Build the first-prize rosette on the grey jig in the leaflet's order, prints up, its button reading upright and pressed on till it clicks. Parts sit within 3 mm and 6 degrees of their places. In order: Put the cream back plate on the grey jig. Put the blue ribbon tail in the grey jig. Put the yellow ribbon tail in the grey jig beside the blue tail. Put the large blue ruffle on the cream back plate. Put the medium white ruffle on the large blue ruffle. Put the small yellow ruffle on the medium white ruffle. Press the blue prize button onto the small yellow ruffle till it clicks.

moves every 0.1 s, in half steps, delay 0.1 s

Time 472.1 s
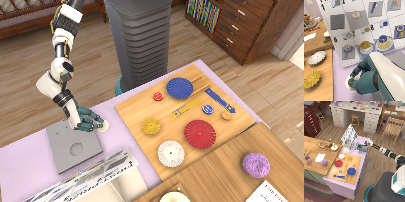C556 R442656328576565497492504400000t515538624i516555626m506544569r490541561l479540556e402622436

R410524435501546502500
R421524443501542502500
R441522458500534500500
R460516473498526501500
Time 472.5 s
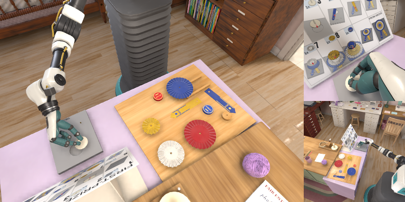C556 R425661315573565476465505406000t515538624i516555626m506544569r490541561l479540556e408621431

R480508487499516503500
hold
R501496502500502500500
hold
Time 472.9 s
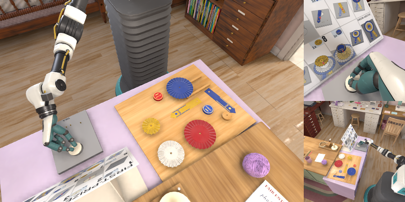C556 R422663313570565471458504409000t515538624i516555626m506544569r490541561l479540556e410621430

hold
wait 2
R503494505
R503492505
hold
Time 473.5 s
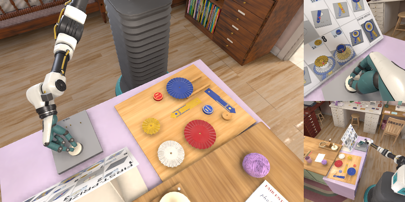C556 R422663313570565471458504409000t515538624i516555626m506544569r490541561l479540556e409621430

hold
hold
R504496505497500504500
R507498505494500505500
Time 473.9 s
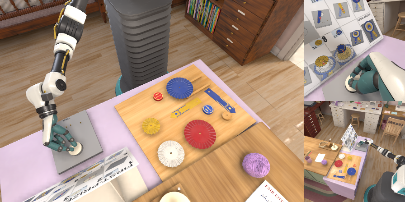C556 R422663313570565471458504409000t515538624i516555626m506544569r490541561l479540556e409621430

R507500505495500504500
R504500505
R502500504
R502502504
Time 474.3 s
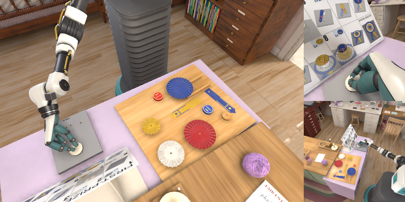C556 R423664313569566469458501409000t515538624i516555626m506544569r490541561l479540556e410623431

R502502504
R503502505
hold
hold
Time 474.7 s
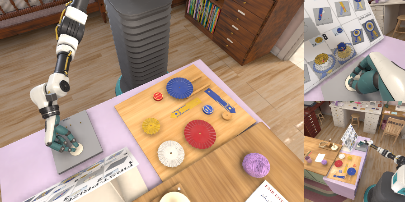C556 R423665313569566469458501409000t515538624i516555626m506544569r490541561l479540556e410623431

hold
Rt500501499i500498499
Rt500501500i500499500
Rt500498500i500502500
Rt500496500i500504500
Rt500491500i499510499m500500501r500500501l500500501
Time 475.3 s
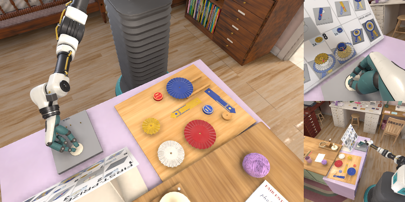C556 R423665313569566469458501409000t515537624i516556626m506544569r490541561l479540556e410623431

Rm500500502r500500502l500500502
Rt500495500i499506500m500499503l500499503
Rm500500503r500500502
R502490504r500500502
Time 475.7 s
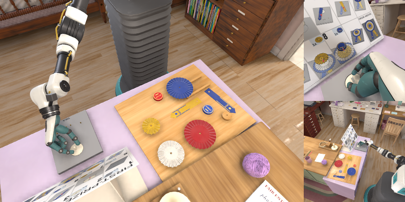C556 R423665313569566469458501409011t515529624i515565625m506543572r490541563l478540558e410623431

R502484504m500500502l501500501
R499474507i500499500r500500502
R497464513m500500501r500499501
R495456518
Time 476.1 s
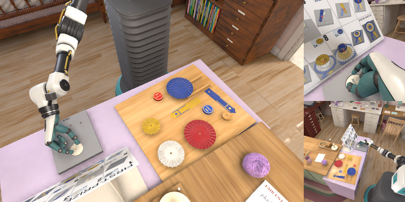C556 R423662314569566469458501409011t515529624i515565625m506543574r490541566l479539559e408623433

R496450520
R498460519
R499476512
R501492506
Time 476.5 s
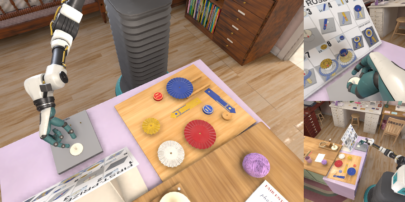C556 R422655316568566469458501409011t515529624i515565625m506543574r490540566l479539559e402622436

hold
hold
hold
hold
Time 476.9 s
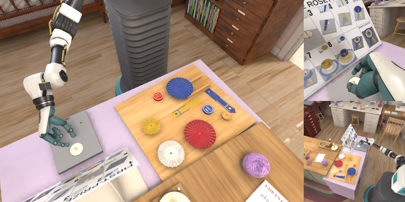C556 R422654317569566469458501409011t515529624i515565625m506543574r490540566l479539559e401622436

Rt500496501i499506501
Rt500484502i499519502
Rt500470501i500529501
Rt500465498i500530498
Rt500474497i501523496
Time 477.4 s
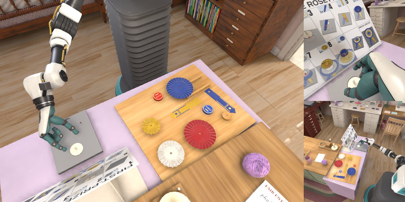C556 R422654317569566469458501409051t515502626i515593627m506543574r490540566l479539559e401622436

Rt500486497
hold
hold
Rt500499500
hold
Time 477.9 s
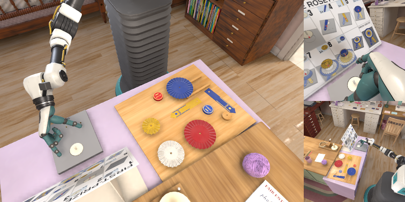C556 R422654317569566469458501409071t515488623i515605624m506543574r490540566l479539559e401622436

hold
hold
hold
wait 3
R512490507502488504500t500511501i499484500
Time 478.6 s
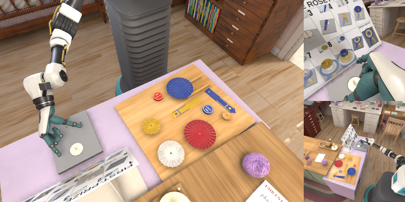C556 R422654317569566469458501409072t515488623i515605624m506543574r490540566l479539559e401622436

R527484514503476510500i499482498
R543478519503462514500t500513501i500485495
R556478524503452516500t500509497i501486483
R564478526503448519500t500511491i501489486
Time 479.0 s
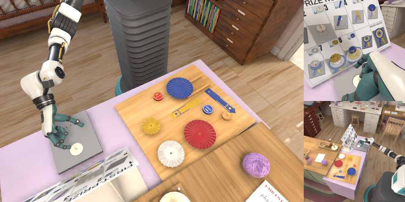C556 R429652320568572487480501402046t515502624i515583618m506543574r490540566l479539559e403619432

R569480531503448519500t501513483i501491490
R574484533501448520500t501510485i501498497
R577484534498446519500t500506494i500500499
R580488536495448518500t499504499i501495498m500500499r500500499
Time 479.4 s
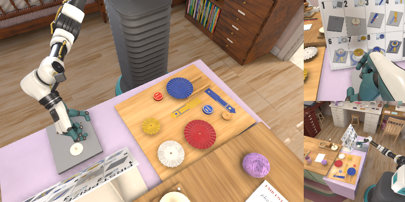C556 R443650327558581510517501401029t516516608i516575608m506543574r490540566l479539559e411618427

R581488538495448518500t500502498i500499500m499500500r499500500
R583492542494448519500t500502498i500497499m500500499
R585492541491448518500t501508496i501493498m500500497r500501498l500500498
R588496544490448516500t500501499i500501500m500500501r500500501l500500501
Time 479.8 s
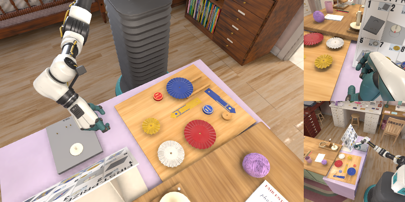C556 R459649335540588525551501414023t516519607i517571606m506544573r490540565l479539559e422619423

R590496543489448514500i499503501m500500501r500500501l500500501
R588500544486448513500i499506502m500500502
R588502544486448512500
R586504544486448512500
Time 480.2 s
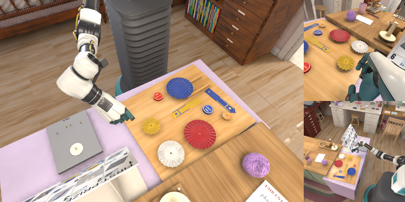C556 R476650343522593528578500438025t516519606i516575608m506543574r490540566l479539560e435621421

R586506544485448510500
R584508544482448509500
R582510544481448507500
R579512544482448504500
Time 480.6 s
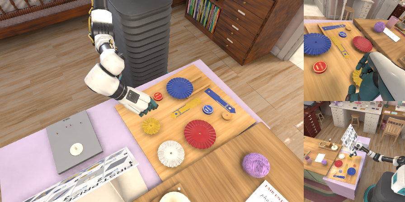C556 R491652351508597523594500466025t516519606i516575608m506543574r490540566l479539560e446622421

R573512540482450504500
R570516539481448503500
R568518538482448500500
R559518534483452497500
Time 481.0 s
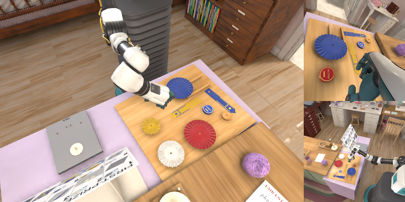C556 R507657359500600510600500506025t516519606i516575608m506543574r490540566l479539560e462622424

R548516530485458496500
R534514524487466497500
R523508515490476498500
R512504510496488500500
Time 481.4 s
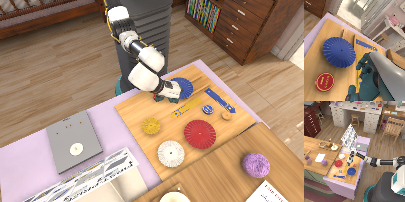C556 R515660363500600501595500530025t516519606i516575608m506543574r490540566l479539560e468621426

hold
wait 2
R501496502
B501500501
B504499509
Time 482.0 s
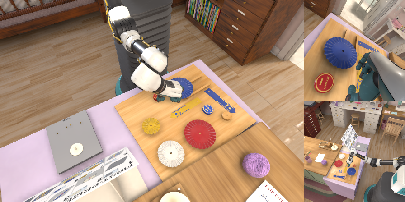C556 R515660363500600500595500532025t516519606i516575608m506543574r490540566l479539560e469621426

R501496502 B512498525
B520497542
B527497556
B532497565
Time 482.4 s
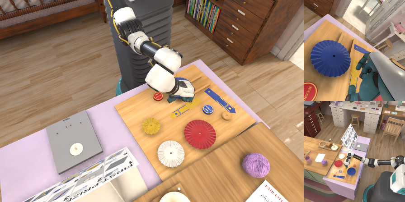C556 R534660361500600500591500542025t516519606i516575608m506543574r490540566l479539560e482621418

B534496568
B533496567
B528497559
B523498547
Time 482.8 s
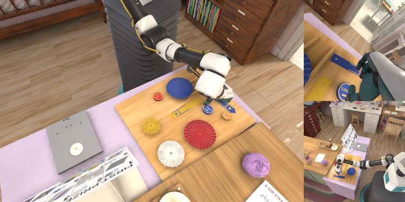C556 R569661361500600501581500559025t516519606i516575608m506543574r490540566l479539560e506621408

B515498532
hold
hold
hold
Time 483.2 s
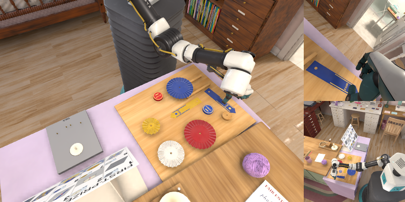C556 R578660363500600500578500563025t516519606i516575608m506543574r490540566l479539560e513622407

hold
hold
hold
hold
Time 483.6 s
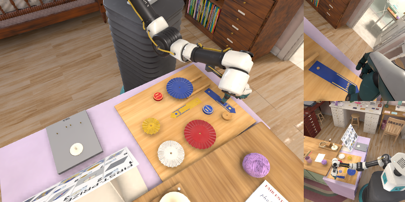C556 R578660363500600501578500563025t516519606i516575608m506543574r490540566l479539560e513621406

hold
hold
hold
hold
